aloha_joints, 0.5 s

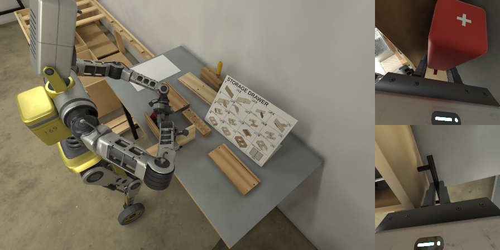R joints 89 69 -119 124 71 -65 61, 328 -281 56, 2 0 -100, -3 -100 0, 11. L joints 59 7 -86 55 128 -68 134, 382 -110 49, -51 -70 -50, 73 -4 -68, 42. Torso joints 448. Base. Camera 91 -765 1001, 34 49 -80, 82 -58 0
[1.026, 0.118, -1.506, 0.967, 2.226, -1.195, 2.342, 0.38, 1.551, 1.201, -2.077, 2.156, 1.239, -1.136, 1.064, 0.10, 0.448, 0.000, 0.000, 0.000]

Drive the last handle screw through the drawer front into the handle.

[1.029, 0.093, -1.505, 0.949, 2.222, -1.192, 2.352, 0.01, 1.551, 1.205, -2.075, 2.160, 1.243, -1.131, 1.049, 0.00, 0.448, 0.000, 0.000, 0.000]
